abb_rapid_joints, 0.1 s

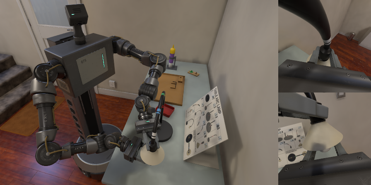R joints 43 35 -76 101 44 -34 -140, 682 -183 181, 98 18 0, 18 -98 0, 54. L joints 87 0 -102 79 -11 -35 101, 682 -185 265, 71 -63 -32, -67 -74 -3, 32. Torso joints 709. Base. Camera 857 -533 863, -46 64 -62, 81 59 0
T_ROB_R: MoveAbsJ [42.5,35.1,-76.2,100.8,44.2,-34.0,-140.4], vmax, fine, tool0;
T_ROB_R: g_MoveTo 53.5;
T_ROB_L: MoveAbsJ [87.4,0.5,-101.8,79.4,-10.5,-35.3,101.1], vmax, fine, tool0;
T_ROB_L: g_MoveTo 32.1;
Set_torso [708.8];
Set_base [0.0,0.0,0.0];

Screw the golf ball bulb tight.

T_ROB_R: MoveAbsJ [42.2,34.3,-75.9,100.7,45.7,-35.0,-141.8], vmax, fine, tool0;
T_ROB_R: g_MoveTo 51.5;
T_ROB_L: MoveAbsJ [87.4,0.5,-101.7,79.3,-10.6,-35.2,101.1], vmax, fine, tool0;
T_ROB_L: g_MoveTo 0.3;
